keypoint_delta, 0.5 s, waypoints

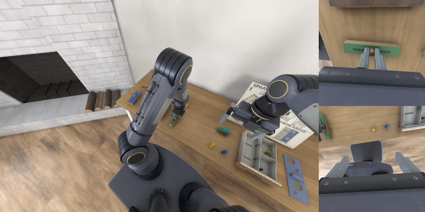R 312 403 174, 0 100 0, 80 0 -59, 110. L 127 697 392, 0 100 0, 62 0 78, 12. Camera 737, 0 82 58, 100 0 0

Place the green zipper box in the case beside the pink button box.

R500500500 L492479504493499492508499510
